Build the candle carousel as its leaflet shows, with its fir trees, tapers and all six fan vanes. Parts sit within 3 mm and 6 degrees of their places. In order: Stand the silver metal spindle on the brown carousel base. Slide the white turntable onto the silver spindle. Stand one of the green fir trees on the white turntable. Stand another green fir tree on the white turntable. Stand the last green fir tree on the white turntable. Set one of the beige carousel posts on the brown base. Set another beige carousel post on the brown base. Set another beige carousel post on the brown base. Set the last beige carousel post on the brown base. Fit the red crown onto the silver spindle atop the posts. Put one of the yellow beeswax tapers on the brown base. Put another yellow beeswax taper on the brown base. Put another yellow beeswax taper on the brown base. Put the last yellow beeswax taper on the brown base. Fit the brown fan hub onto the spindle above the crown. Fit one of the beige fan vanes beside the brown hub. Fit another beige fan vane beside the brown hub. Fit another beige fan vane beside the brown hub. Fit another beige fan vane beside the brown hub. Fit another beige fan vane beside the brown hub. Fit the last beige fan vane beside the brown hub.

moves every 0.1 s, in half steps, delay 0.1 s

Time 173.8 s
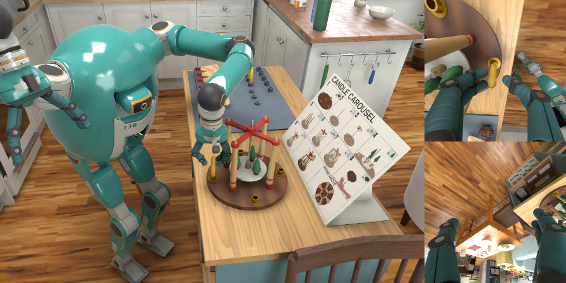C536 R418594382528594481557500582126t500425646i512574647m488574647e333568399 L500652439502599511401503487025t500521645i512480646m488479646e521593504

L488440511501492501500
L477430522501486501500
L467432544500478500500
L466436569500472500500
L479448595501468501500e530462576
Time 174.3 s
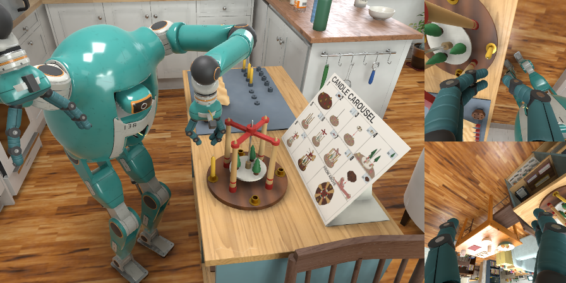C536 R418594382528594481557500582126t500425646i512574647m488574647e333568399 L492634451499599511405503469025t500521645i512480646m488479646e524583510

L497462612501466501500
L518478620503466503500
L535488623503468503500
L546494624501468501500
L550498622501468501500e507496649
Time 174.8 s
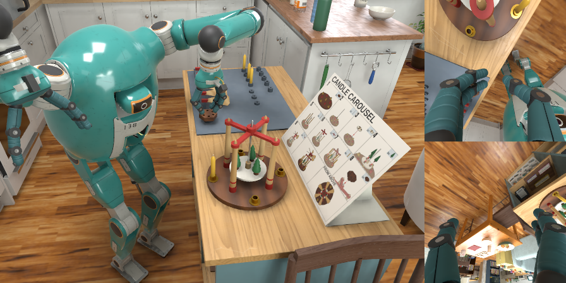C536 R418594382528594481557500582126t500425646i512574647m488574647e333568399 L500629484495599510419502441025t500521645i512480646m488479646e532579542

L552500621503470503500e491496647
L553502620503472503500e476498648
L553502620501472501500e458492646
L552502621501472501500
L549504621501472501500
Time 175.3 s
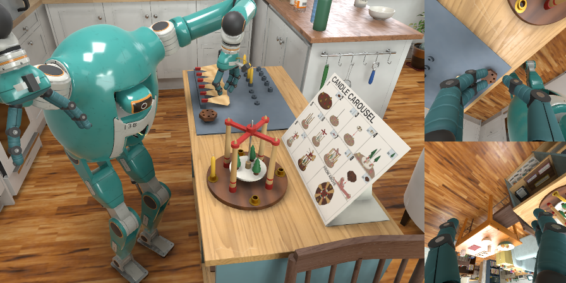C536 R418594382528594481557500582126t500425646i512574647m488574647e333568399 L514629517490599508438500422025t500521645i512480646m488479646e523577583

L548502619501472499500
L545504622501472499500
L541506623501472501500
L538506626501472501500
L536506625501474499500e404488561
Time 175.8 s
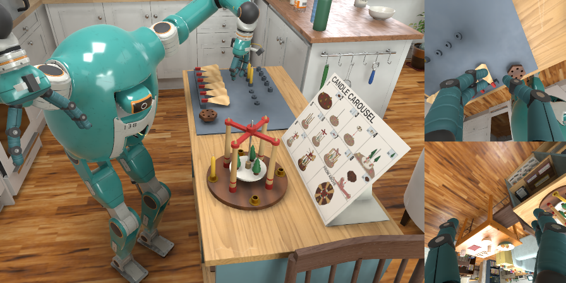C536 R418594382528594481557500582126t500425646i512574647m488574647e333568399 L524631547488599505458500409025t500521645i512480646m488479646e498574610

L533506624501474499500e413492548
L532508626500474500500e421490535
L532508629500472500500e431492526
L530508627503472500500e446496518
L531506624503472500500e459496511
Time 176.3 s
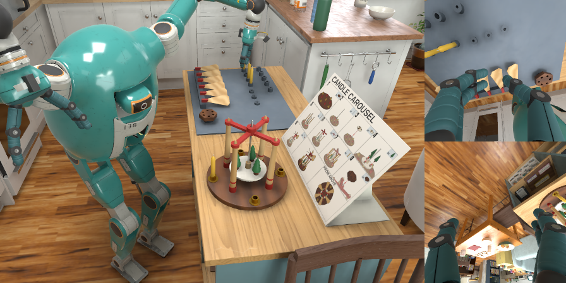C536 R418594382528594481557500582126t500425646i512574647m488574647e333568399 L533633581487599502483499402025t500521645i512480646m488479646e477572620

L529508626501474499500e470496509
L526508628501472499500e480498505
L523510628500472500500e491500502
L519512627500472500500e501504501
L516514627501470499500e508504500
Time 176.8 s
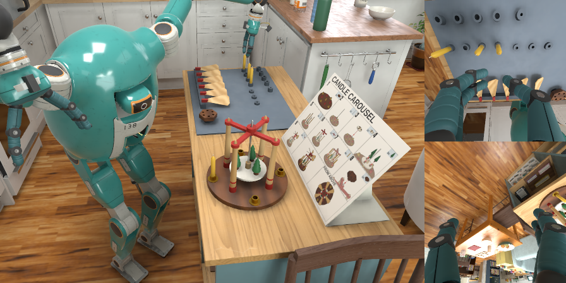C536 R418594382528594481557500582126t500425646i512574647m488574647e333568399 L539635620486599497512499401025t500521645i512480646m488479646e473572621

L509522625503468500500e516508499
L504530619501468501500e524512497
L500536598500472500500e527514497
L500536574501476499500e523516498
L501528543501486499500
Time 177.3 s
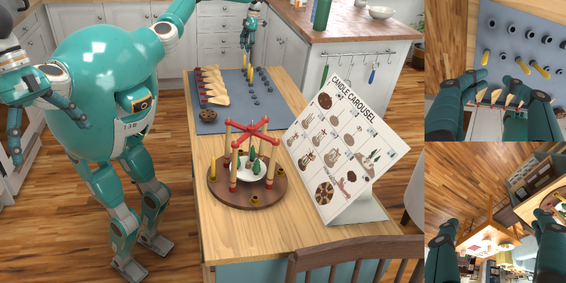C536 R418594382528594481557500582126t500425646i512574647m488574647e333568399 L539643645487599493536498407025t500521645i512480646m488479646e479575620

L501520518503494500500
L501510507
L501502501501498499500
hold
L499500499500500500500
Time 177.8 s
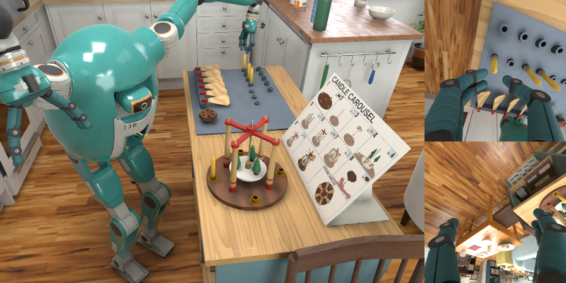C536 R418594382528594481557500582126t500425646i512574647m488574647e333568399 L539646648487599494539499408025t500521645i512480646m488479646e480576620

hold
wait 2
L500506500
L500516500
L501528499
L500538500
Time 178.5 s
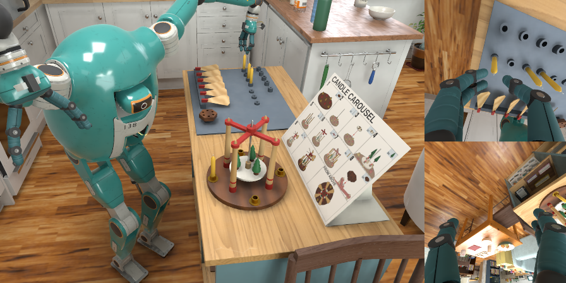C536 R418594382528594481557500582126t500425646i512574647m488574647e333568399 L539648648487599494539499408025t500521645i512480646m488479646e481577620

L500542500
L500540500
L500530500500502500500
L500518500
L500508500
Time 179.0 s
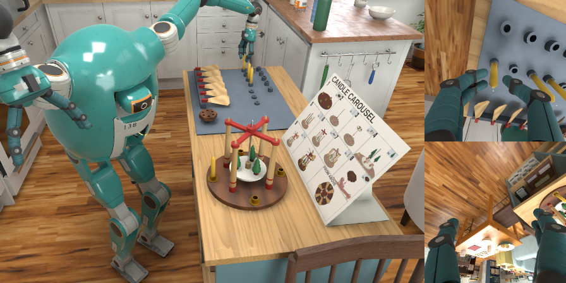C536 R418594382528594481557500582126t500425646i512574647m488574647e333568399 L539658647487599494538499407025t500521645i512480646m488479646e483578620

hold
hold
Lt500496500i500503500m500503500
Lt500495500m500504500
Lt500495500i500504500m500504500
Lt500495500i500504500m500504500
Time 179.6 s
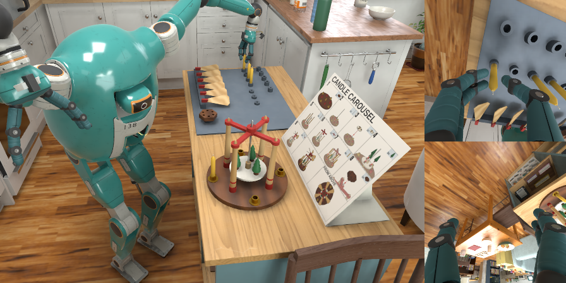C536 R418594382528594481557500582126t500425646i512574647m488574647e333568399 L539658647487599494538499407018t500518645i512482646m488482646e483578620

Lt500495500m500504500
Lt500495500i500504500m500504500
Lt500495500i500504500m500504500
Lt500495500m500504500
Lt500499500i500499500m500504500
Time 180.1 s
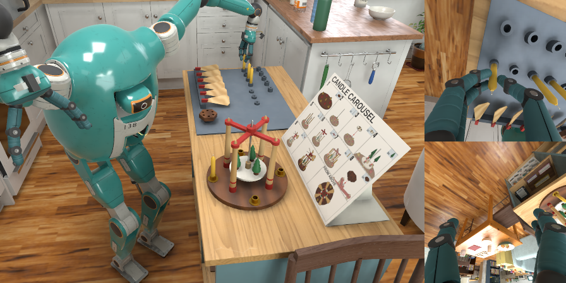C536 R418594382528594481557500582126t500425646i512574647m488574647e333568399 L539658647487599494538499407006t500510646i512487646m488488646e483578620

Li500500501m500499500
Lt500496498i500503499m500502499
Lt500492496i500506498m500505498
Lt500493497
hold
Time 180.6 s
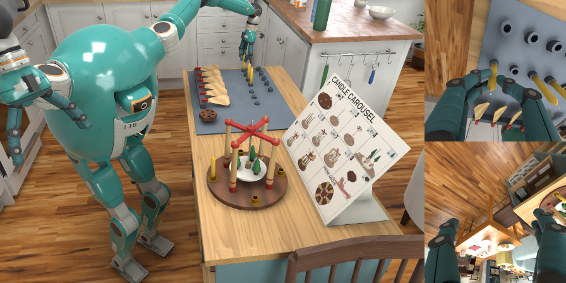C536 R418594382528594481557500582126t500425646i512574647m488574647e333568399 L539658647487599494538499407004t500509645i512487646m488489646e483578620

Lt500494498
Li500506498
hold
Lt500493497m500505498
L500494500
L500488500i500507498
L500476500
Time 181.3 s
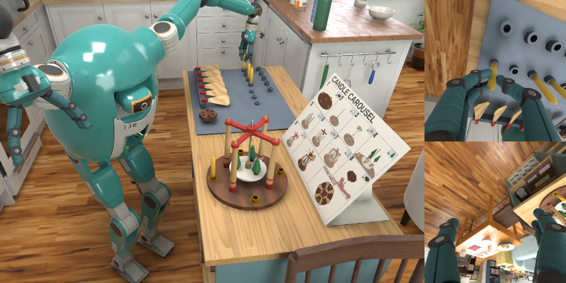C536 R418594382528594481557500582126t500425646i512574647m488574647e333568399 L539657647487599494538499407003t500509645i512487646m488489646e482578620

L499464499t500492497
L496452487496500501500i500507497
L494446473490500504500m500506498e486494502
L491444449484500506500e481496504
L487444424480500508500t500491496
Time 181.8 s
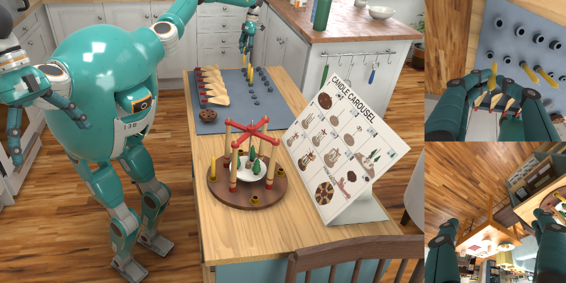C536 R418594382527594481557500582126t500425646i512574647m488574647e333568399 L538644641485598488538494408003t500508645i512487646m488490646e479576621

L487452403479502506500
L489462388479502506500
L492472379481500506500
L495482377487500507500e489500502
L495490374e494502503
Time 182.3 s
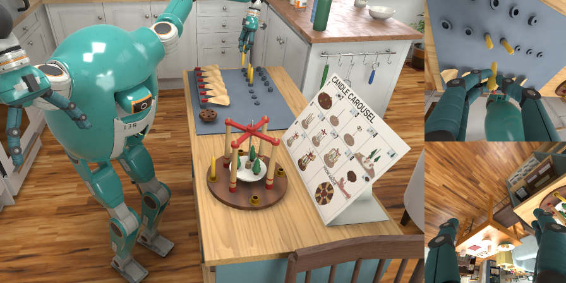C536 R418594382527594481557500582126t500425646i512574647m488574647e333568399 L535634608479594472538481409002t500508645i512487646m488490646e473573621

L494494372
L492498371500498500500
L492500371503498497500
L491502372506500497500e527502491
L488502372506500497500e541506489
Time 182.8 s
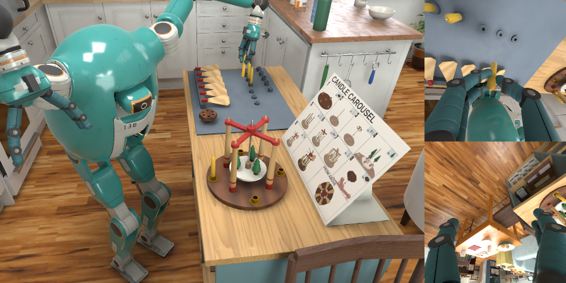C536 R418594382527594481557500582126t500425646i512574647m488574647e333568399 L533634576481595475538484409002t500508645i512487646m488490646e477572620

L488502372506500497500e552502482
L489502374506498497500e566504474
L488506372507498499500
L488504372509500498500
L487506374509500498500
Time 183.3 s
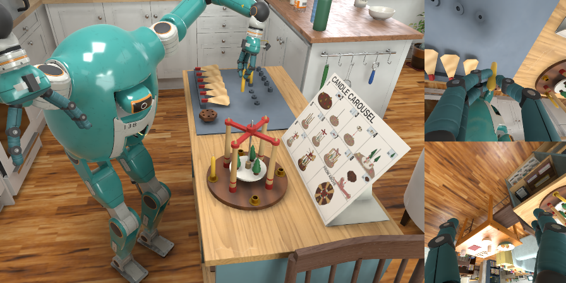C536 R418594382527594481557500582126t500425646i512574647m488574647e333568399 L530635538483597484537491408002t500508645i512487646m488490646e496574611

L488504372506498497500
L489504374506498497500
L489506374509500498500
L488508375509500498500e585520386
L488510372509498498500e571512374
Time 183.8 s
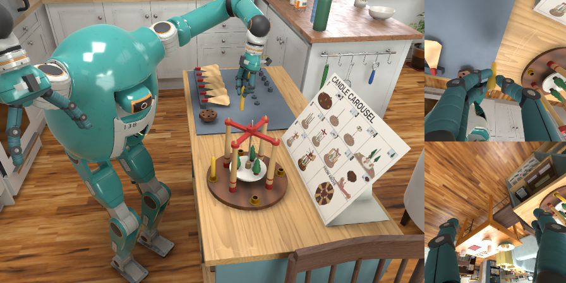C536 R418594382527594481557500582126t500425646i512574647m488574647e333568399 L527636504485599491538497408002t500508645i512487646m488490646e522580586

L489512374510498496500e560516365
L489518376510500496500e546520362
L492524385507500496500e529514372
L494530399507500496500e516514387
L497536426506500497500
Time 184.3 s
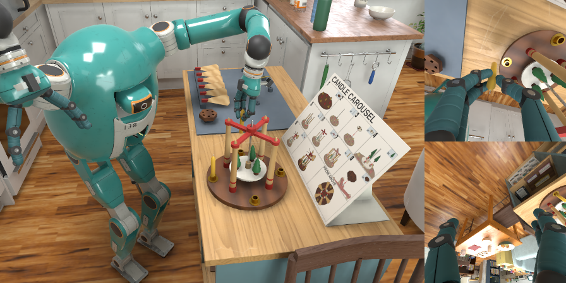C536 R418594382527594481557500582126t500425646i512574647m488574647e333568399 L525642476488599499538504408002t500508645i512487646m488490646e533585550

L499534452503500497500
L501528477
L500520494
L501512501
L499506501
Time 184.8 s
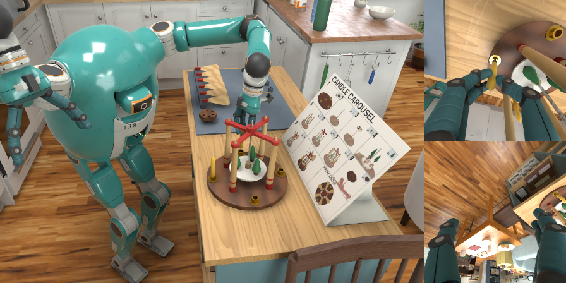C536 R418594382528594481557500582126t500425646i512574647m488574647e333568399 L525649469489599501539505408002t500508645i512487646m488490646e533588543

L500502500
hold
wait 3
L500502500
L499504501
L499506501499500501500
